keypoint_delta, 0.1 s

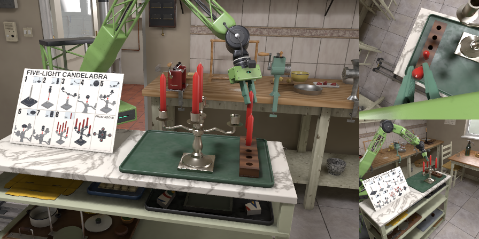R 261 332 1085, 20 88 -42, -90 0 -43, 19. Base. Camera 511, 0 34 94, 100 -1 0

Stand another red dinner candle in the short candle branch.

R480454495496500496504500501 B500500500
